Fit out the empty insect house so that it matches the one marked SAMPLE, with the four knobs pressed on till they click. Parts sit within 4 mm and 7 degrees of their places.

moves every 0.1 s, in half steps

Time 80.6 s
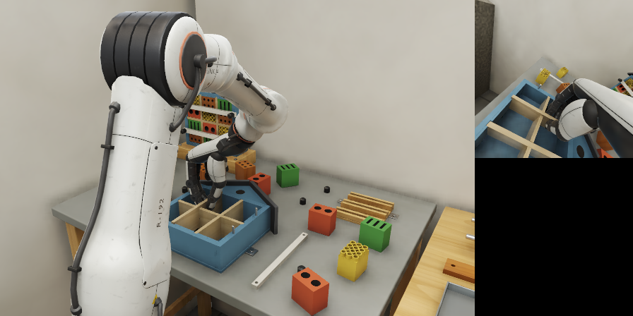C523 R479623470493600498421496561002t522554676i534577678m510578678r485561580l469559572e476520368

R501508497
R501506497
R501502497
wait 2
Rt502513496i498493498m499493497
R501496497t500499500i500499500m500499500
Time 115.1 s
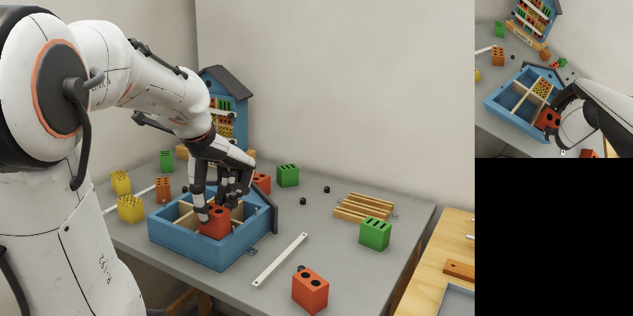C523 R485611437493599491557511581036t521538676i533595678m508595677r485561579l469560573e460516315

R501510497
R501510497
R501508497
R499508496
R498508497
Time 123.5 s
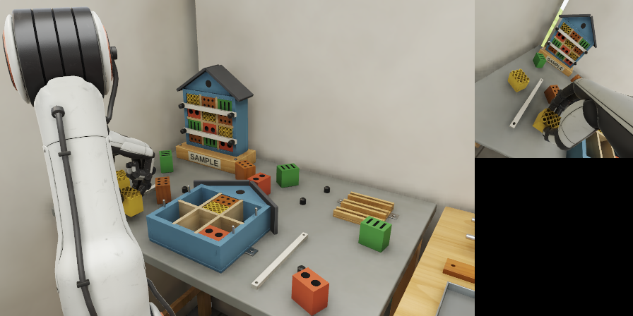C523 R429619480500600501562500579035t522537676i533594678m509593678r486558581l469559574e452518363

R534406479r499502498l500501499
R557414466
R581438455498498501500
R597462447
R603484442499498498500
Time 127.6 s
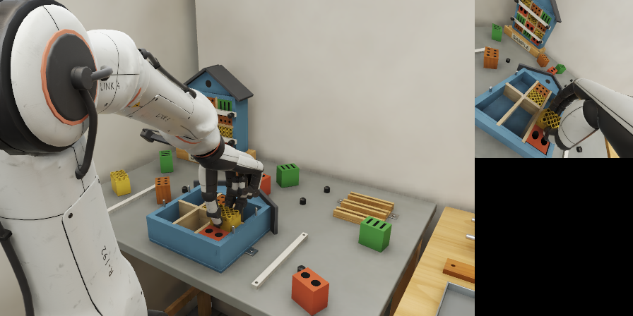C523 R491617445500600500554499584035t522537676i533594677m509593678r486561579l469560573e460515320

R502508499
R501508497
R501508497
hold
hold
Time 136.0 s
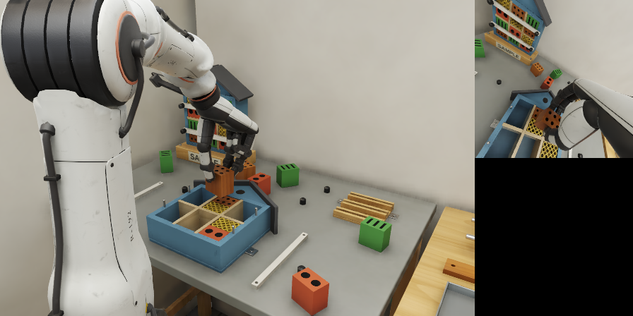C523 R490601463491599491566513574035t521537676i533594677m509593678r485561579l469559573e464513341

R558518446501478497500
R535526467500488500500
R516526484
R506514494499498498500
R501504497
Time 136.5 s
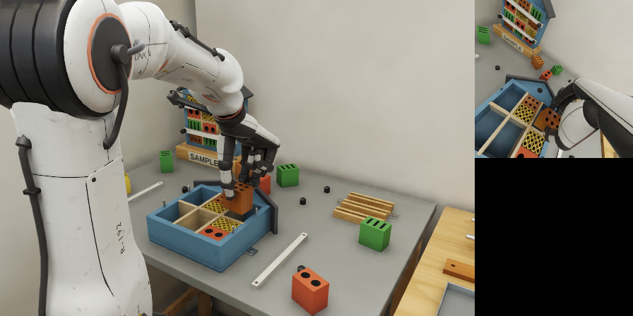C523 R499607455492599490557512581035t521537676i533594677m509593678r485561579l469559573e463513335

hold
R502500499
R502500499
hold
hold
R499500498502500499500
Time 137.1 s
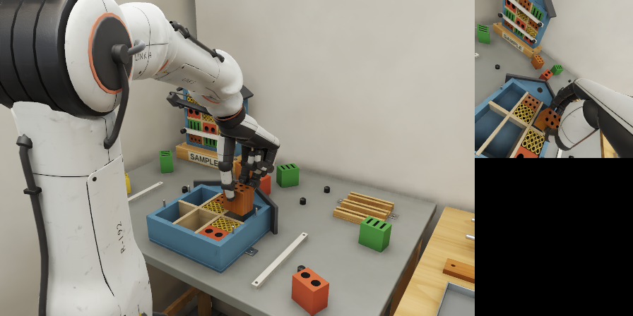C523 R499607455493599490557512581035t521537676i533594677m509593678r485561579l469559573e463513335

R499504498502496496500
R500508500501492494500
R498508501501492494500
R498506501
R499504498
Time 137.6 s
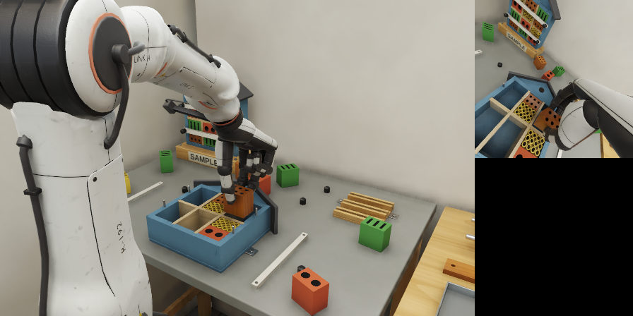C523 R499609456497600491553509584035t521537676i533594677m509593678r485561579l469559573e463513335

R501506497
R501508497
R501508497
R501510497
R501510497
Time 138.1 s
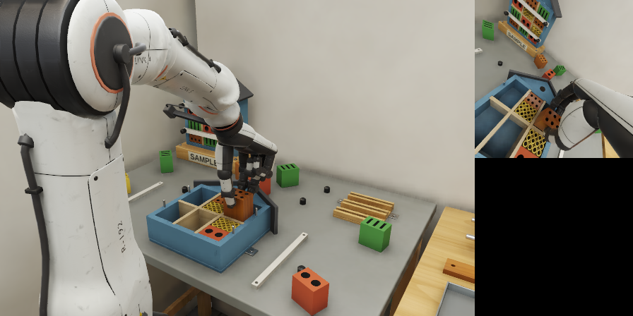C523 R498612456497600491553509584035t521537676i533594677m509593678r485561579l469559573e463513336

R501510497
R501508497
R498510497
R498510497
R499510496
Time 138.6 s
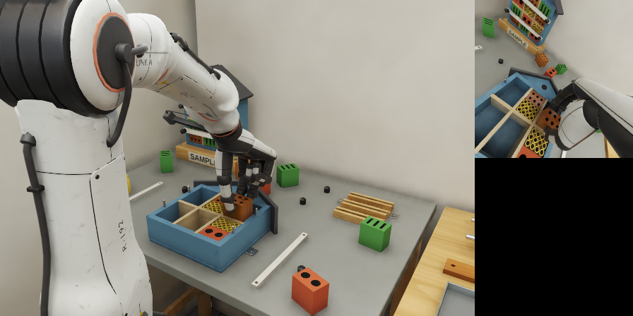C523 R498615455497600491554509584035t521537676i533594677m509593678r485561579l469559573e463513336

R501508497
R501508497
R502508499
R502508499
R501508497
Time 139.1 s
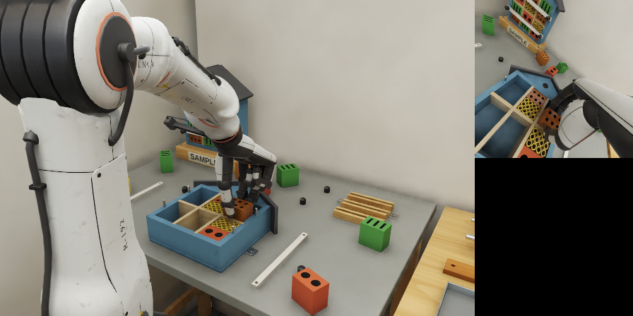C523 R498618455497600491554509584035t521537676i533594677m509593678r485561579l469559573e464513338

R501508497
R501508497
R501506497
R500502500
R500500500
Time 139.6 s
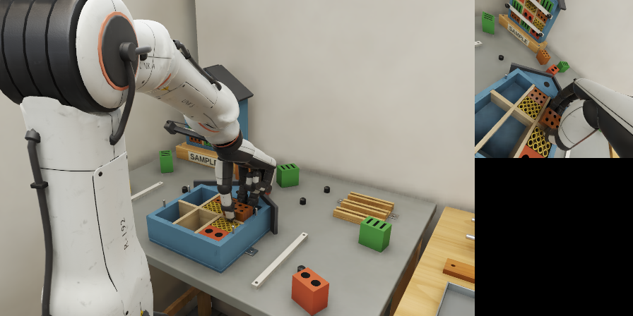C523 R498620455497600491554509584035t521537676i533594677m509593678r485561579l469559573e464513338

hold
R501500497
Rt500511498i500495499m500494498
Rt500504499i500498499m500498499
Rt500499500i500501500m500501500
Rt500499500i500501500m500501500
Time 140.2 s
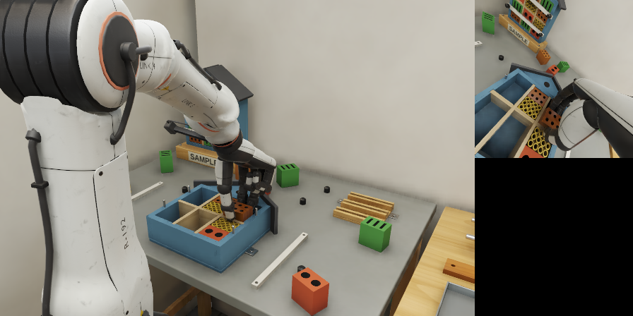C523 R498620455497600491554509584038t521536676i533596677m509595678r485561579l469559573e464513338

Rt500498500i500502500m500502500
Rt500497500i500502500m500502500
Rt500494500i500506500m500507500r500499502l500499502
Rt500487500i500512500m500512499l500500504
Rt501485500m500511499r500497508l501497507
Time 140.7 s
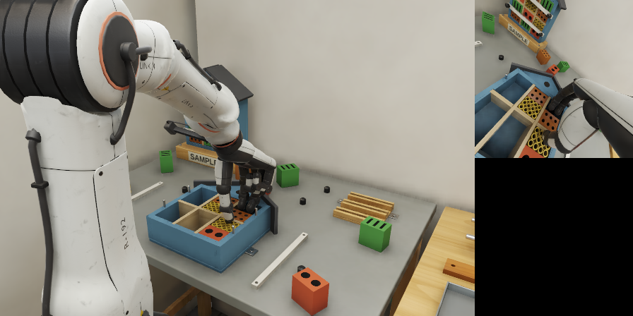C523 R498620455497600491554509584057t521527676i533605677m509605678r486560582l468559575e464513338

Rm500507500r500498506l502496506
Rt500499500r500499504l501498506
Rt500503500r500500503l501499504
Ri500500501r500500503
R502496499r500500503l501500502
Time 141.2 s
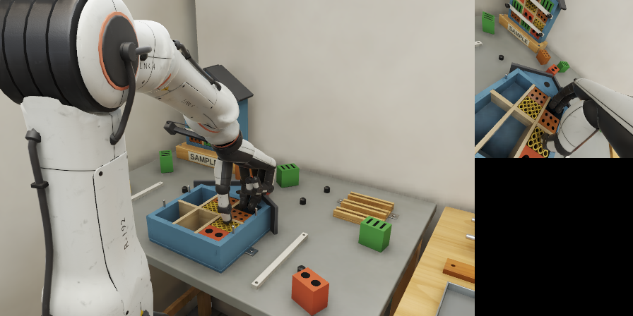C523 R498620455497600491554509584065t522523676i533609678m509609678r486558590l470555583e464513338

R502494499r500500503l501500502
R503480498t500501500r500500503
R508468497l500500501
R533464495502502499500r500499502
R562468492502504499500
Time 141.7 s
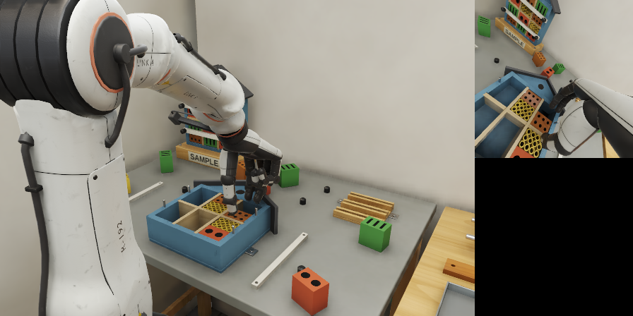C523 R503614455498600492554508584064t522524676i533609678m509609678r486557593l469555585e463513336

R589478488502506499500
R605488487504508499500
R610494488504508499500
R612496487503508498500
R613498489504508495500
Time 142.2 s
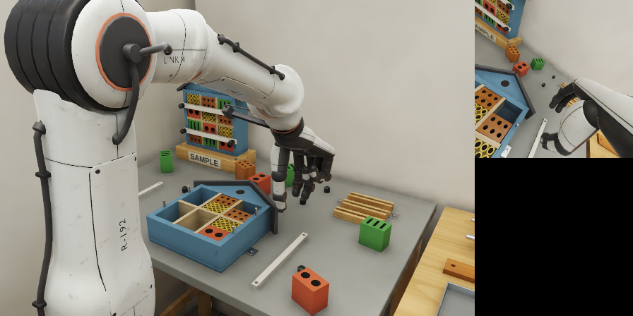C523 R532611452497600495560506580064t522524676i533609678m509609678r486557594l469555585e466513341

R612500487504508495500
R612500487505508497500
R612500487505508497500
R609500487504508495500
R608504488504508495500
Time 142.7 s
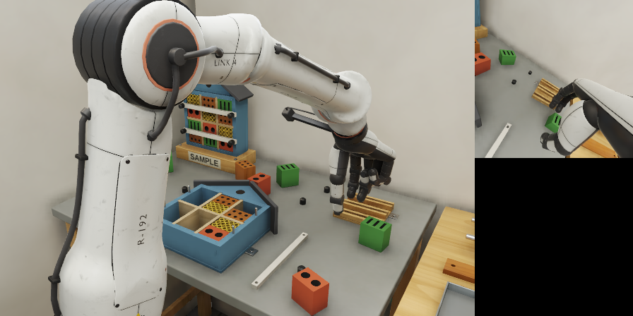C523 R562612449498600498565503576064t522524676i533609678m509609678r486557594l469555585e476515350

R594512490504508495500
R578520491
R546526493502504496500
R519528497
R504520499
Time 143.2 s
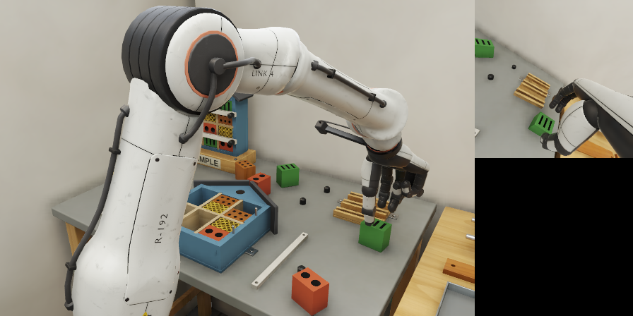C523 R577618448499600500568501573064t522524676i533609678m509609678r486557594l469555585e486518356

R500508500
R497502499
hold
R498500497
hold
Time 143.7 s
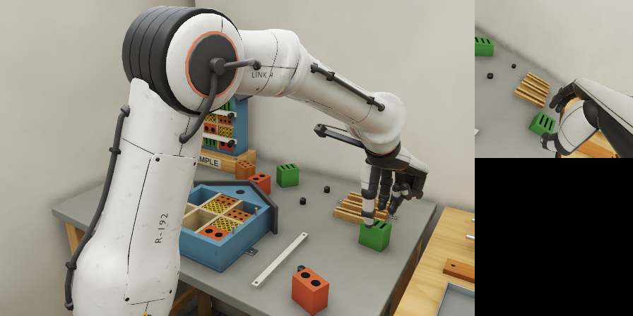C523 R577619448500600500568500573064t522524676i533609678m509609678r486557594l469555585e486518356

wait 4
R497498499
hold
hold
hold
R497508499t500504501i500494500m500495500
R496520501
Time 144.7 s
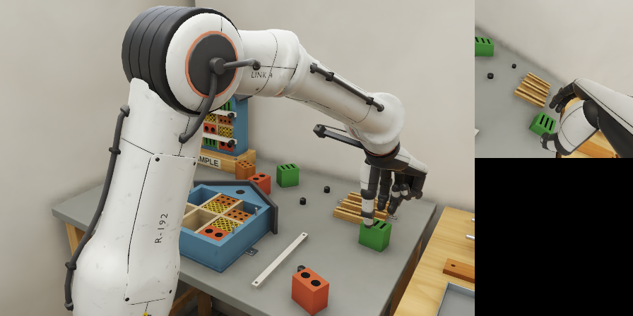C523 R577619448500600500568500573064t522524676i533609678m509609678r486557594l469555585e486518356

R496532501t500504500i500494500m500495500
R497532499t500505500i500494500m500495500
R498524497t500505500i500494500m500495500
R498514497t499504500i500494500m500495500
R499506498t499505500i500494500m500495500
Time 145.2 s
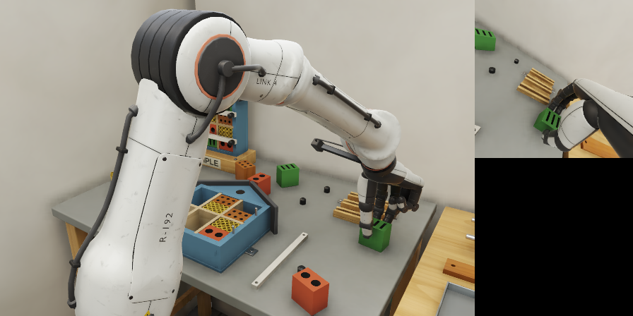C523 R576627448500600500568500573045t522532677i533597678m509599678r486557594l469555585e487519358

Rt500505500i500494500m500495500
Rt500505500i500494500m500495500
Rt500501500i500498500m500495500
Rt500502499i500497499m500499499
Rt501508498i500495498m500498498r500501499l501500499
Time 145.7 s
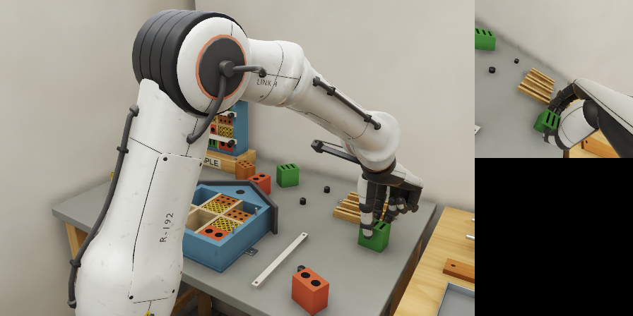C523 R576627448500600500568500573038t521534677i534592679m509594678r486557594l469555585e488519358

Rt501515497i499493498m500496498r500500496l501500496
Rt502518496i499492498m500494498
R501494497r500500496l501501496
R501480497i499491498m500493498r500500496l501501496
R497460499r500501496
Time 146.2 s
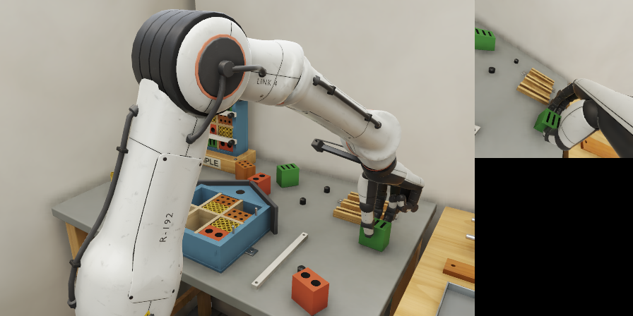C523 R576626448500600500568500573035t521537676i534592678m509594677r486557588l470556580e487519358

R488436501r500501496l500501497
R475418502500498500500r500501496l500501497
R452414508500496500500
R427420513498496501500r500501496l500501497
R406438518498496501500
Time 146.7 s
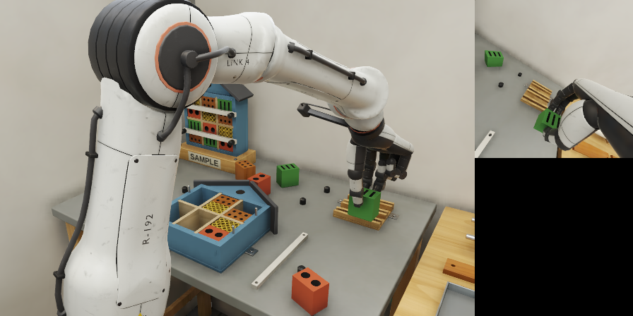C523 R566606450500600501567499575035t521537676i534592678m509594678r486558583l470558575e478515351

R394456521498494501500r499501497l500501497
R388476520498492501500r499502498l500501498
R384486521499492503500
R384496521499494503500
R385500522499494503500
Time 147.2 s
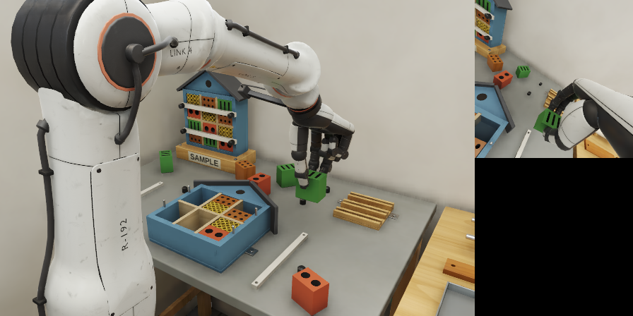C523 R536600456501600500563499578035t521537676i534592678m509594678r486560579l469559572e466513341

R384504521499494503500
R388508520499494503500
R397512519499494503500
R415516517499494503500
R443522509
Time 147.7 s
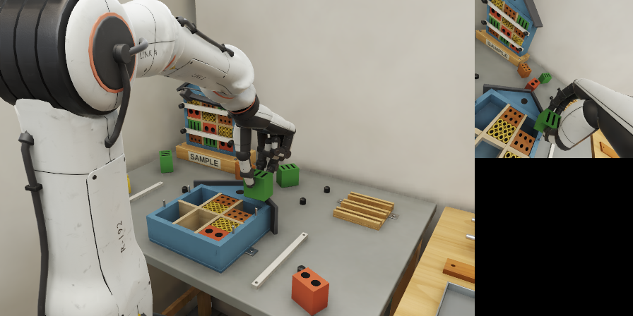C523 R508602462501600500559499581035t521537676i534592678m509594678r486560579l469559572e464513337

R471528503
R490520499502498503500
R499510498
hold
hold
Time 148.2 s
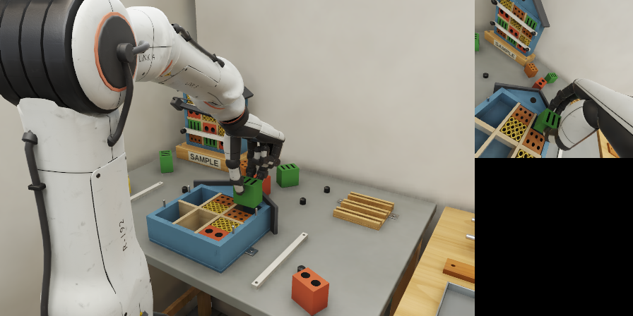C523 R504607463500600501558500582035t521537676i534592678m509594678r486560579l469559572e464513337

hold
hold
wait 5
R502502499500502500500
R502506499500506500500
R500508500501508502500
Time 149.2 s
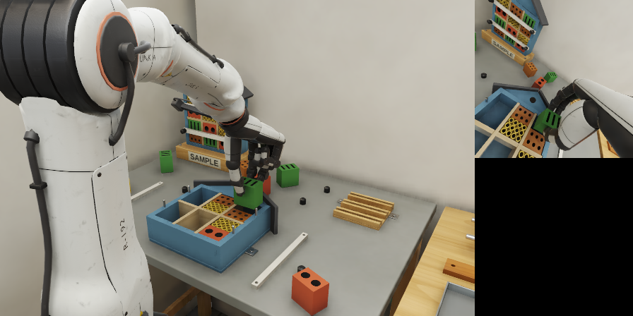C523 R504608463500600501560500580035t521537676i534592678m509594678r486560579l469559572e464513338

R498508501503508501500
R500506500
R499504498
R501506497t503515497i498490497r500502500
R501510497
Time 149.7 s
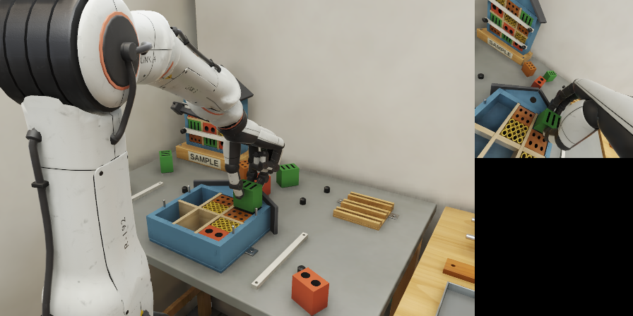C523 R504610464500600502562499578035t522537677i534592678m509594678r486560579l469559572e464513338

R501510497
R501510497
R501510497
R501510497
R500508500
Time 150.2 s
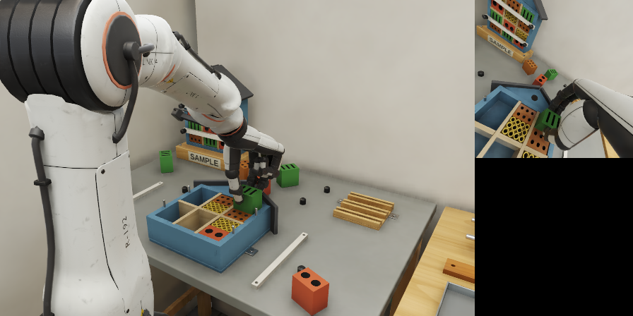C523 R504613464500600502562499578035t522536677i534592678m509593677r486561580l469559572e464513339

R500508500
R501510497
R501510497
R501508497
R501508497
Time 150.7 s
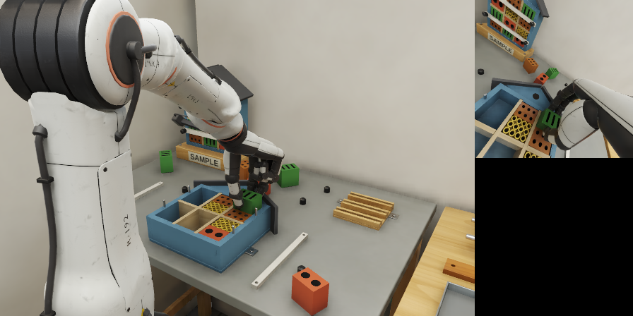C523 R504616464500600502562499578035t522536677i534592678m509593677r486561580l469559572e464513341

R501508497
R501510497t501516496m499495498
R501510497
R500508500
hold
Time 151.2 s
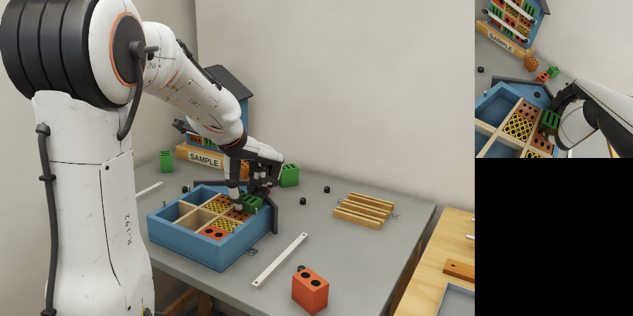C523 R504619464500600502562499578035t522536677i533592678m508593677r486561580l469559572e465513342

R501500497
R501500497
hold
Rt501511498i499494499m500496499
Rt500503500i500498500m500499500
Rt500499500i500501500m500501500
Rt500499500i500502500m500502500
Rt500499500i500503500m500502500
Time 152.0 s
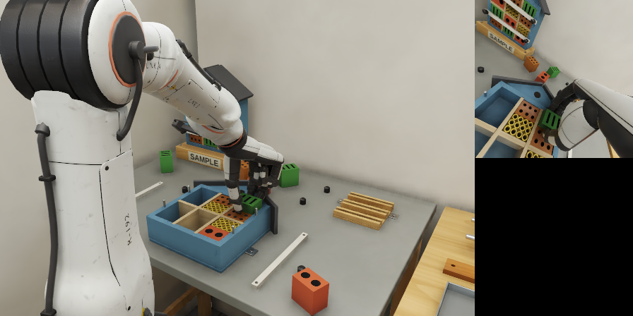C523 R504619464500600502562499578039t521534677i534592678m508595678r486561580l469559572e465513342

Rt500498500i500503500m500503500
Rt500495500i500510500m500506500r500499502l500499502
Rt500490500i500518500m500512500r500497505l501498505
Ri500520499m500514500r500495507l502496506
Ri500511499m500512500r500498508l501498507
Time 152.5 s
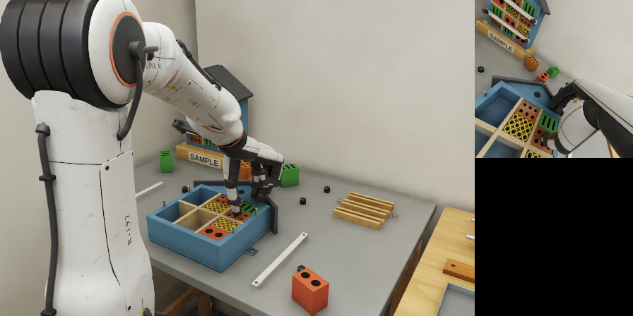C523 R504619464500600502562499578064t521524677i533612677m509608677r486557586l470556578e465513342

Ri500501500m500506500
Ri500496501r500500506l500500505
R502498499m501503501r500500503
Rr500500503
R502492499t500501500r500500502l501500501
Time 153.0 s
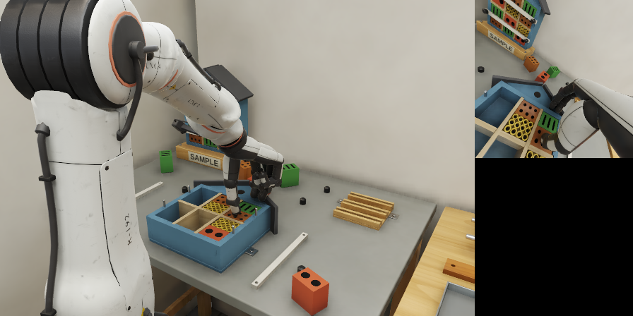C523 R504619464500600502562499578065t521523677i533609678m509609677r486558593l469555584e465513342

R501480502500498500500m500503502
R503468508500492500500
R505470521502480499500m500499500
R507478532503468498500m500497499
R510486537504464499500
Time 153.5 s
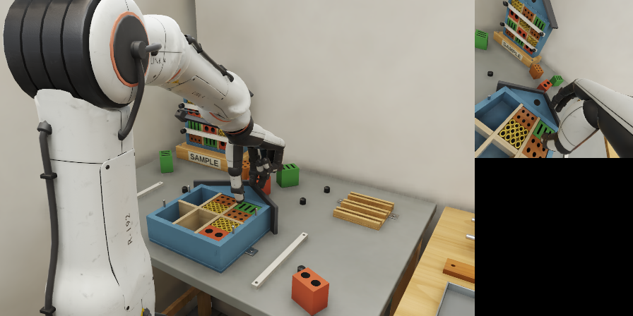C523 R505613469501600502547498588065t521524677i533609678m509610678r486557594l470555584e465513343

R510490537504464499500
R510494537504464499500
R509494538506464501500
R509496538507464500500
R509496535507464500500
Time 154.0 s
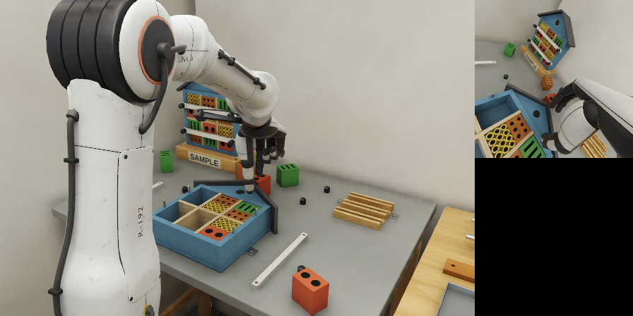C523 R507611480501600506514494599064t521524677i533609678m509609678r486557594l470555584e470515352

R510498539506462501500
R510498544507458503500
R512500547507454503500
R514500553509450503500
R513502559508444504500
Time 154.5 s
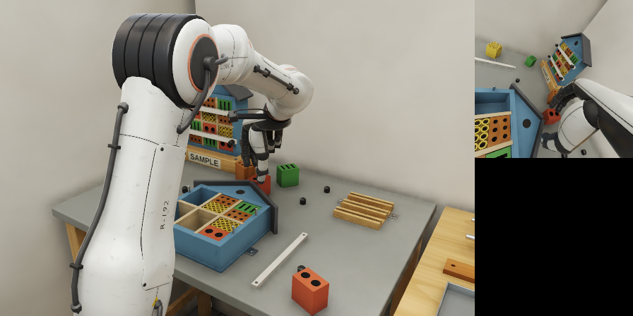C523 R510611494497599510470490595064t521524677i533609678m509609678r486557594l470555584e480520368

R514506560508442504500
R516508559508444504500
R514514553506450506500
R511520545504456507500
R507528529503472505500
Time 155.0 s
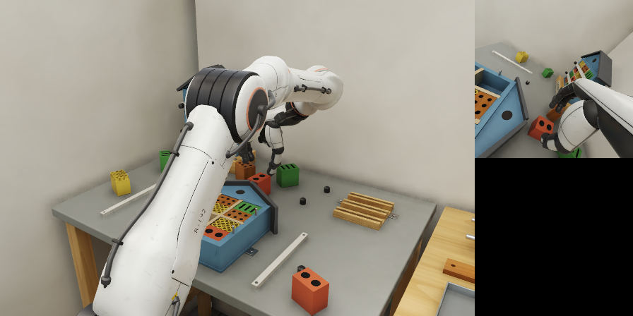C523 R513615509489599511430484570064t521524677i533609678m509609678r486557594l470555584e495541392

R503532512502486503500
R499522503
R500510500
R501502497
hold
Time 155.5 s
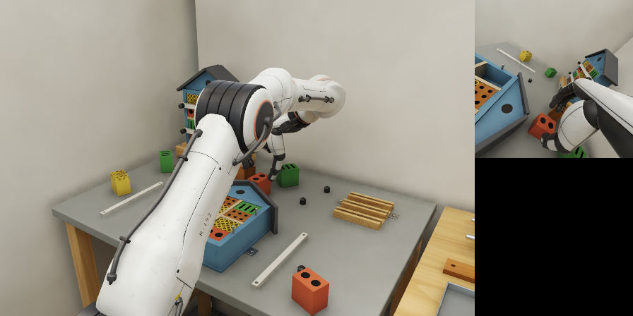C523 R513620510487599511428483567064t521524677i533609678m509609678r486557594l470555584e498546396

hold
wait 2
R499508496t500505500i500495500m500495500
R498518497
R499528498t500505500i500495500m500495500
R499530498t500505500i500495500m500495500
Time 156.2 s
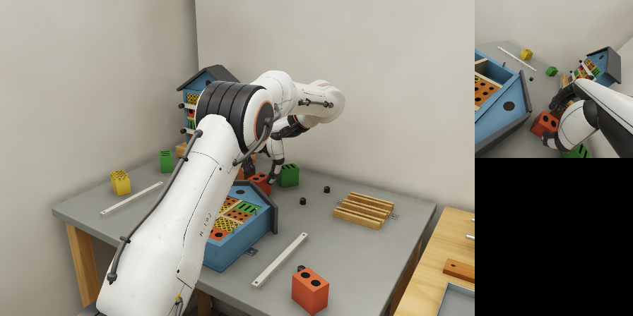C523 R513624510487599511428483567055t521528677i533604678m509605678r486557594l470555584e498547397

R501522497t500505500i500495500m500495500
R501512497t500505500i500495500m500495500
R501506497t500505500i500495500m500495500
Rt500505500i500495500m500495500
Rt500505500i500495500m500495500
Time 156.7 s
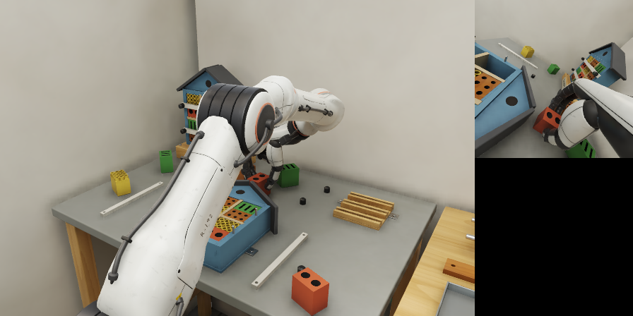C523 R513628510487599511428483567040t521536677i533597678m509597678r486557594l470555584e499548397

Rt500506500i500499500m499500500
Rt500504499i500498499m500498499
Rt500509497i500495498m500496498r500500497l500501498
Rt501514496i499492498m500492497r500500496l501500496
Rt501515496r500500496l501501496
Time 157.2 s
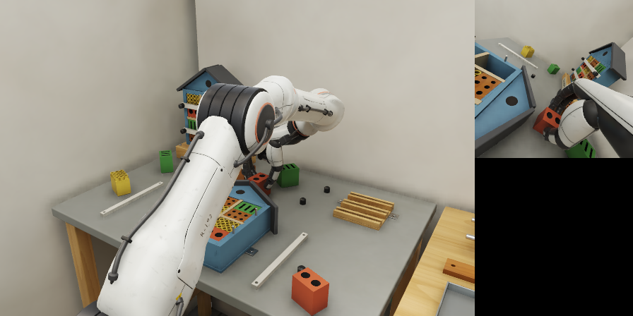C523 R513628510487599511428483567036t521538677i534595678m509596678r486557591l470556582e499548397

Rr500500496l501501496
Rr500500496l501501496
R501494497r500500496l500501497
Rr500501496l500501497
R498494497i499493498r500501496l500501497
